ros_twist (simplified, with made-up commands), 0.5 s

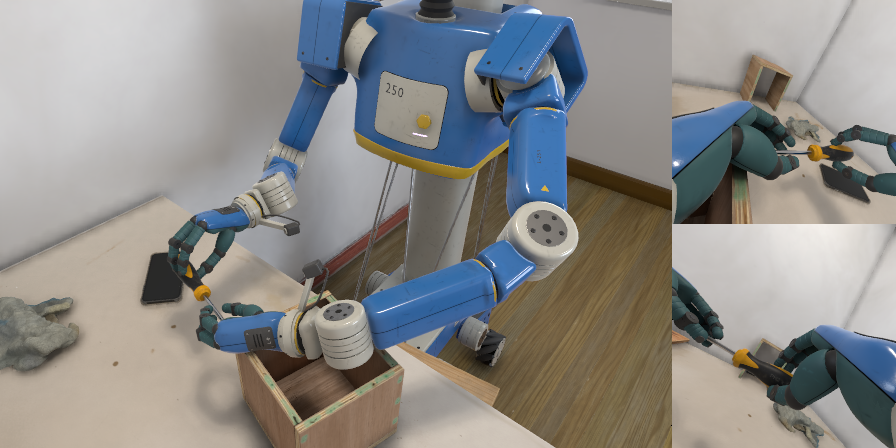R 635 -114 861, 77 3 -64, 63 -20 75, 25, tips 14 27 124, 24 66 125, 6 68 125. L 670 1 860, -28 -88 -38, -95 31 -2, 12, tips 15 -35 124, 24 -62 125, 6 -61 125. Base. Camera 1004 483 1443, -64 -49 -59, -61 79 0

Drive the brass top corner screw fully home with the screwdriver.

right_twist: {linear: {x: 0.006, y: 0.000, z: 0.002}, angular: {x: 0.41, y: 1.32, z: -0.02}}
right_gripper: {position: 0.010}
right_thumb: {thumb_x: 0.000, thumb_y: 0.000, thumb_z: 0.000}
right_index: {index_x: 0.000, index_y: 0.000, index_z: 0.000}
right_middle: {middle_x: 0.000, middle_y: 0.000, middle_z: 0.000}
left_twist: {linear: {x: 0.000, y: 0.000, z: 0.000}, angular: {x: 0.00, y: 0.00, z: 0.00}}
left_gripper: {position: 0.010}
left_thumb: {thumb_x: 0.000, thumb_y: 0.000, thumb_z: 0.000}
left_index: {index_x: 0.000, index_y: 0.006, index_z: 0.000}
left_middle: {middle_x: 0.000, middle_y: 0.003, middle_z: 0.000}
cmd_vel: {linear: {x: 0.000, y: 0.000}, angular: {z: 0.000}}
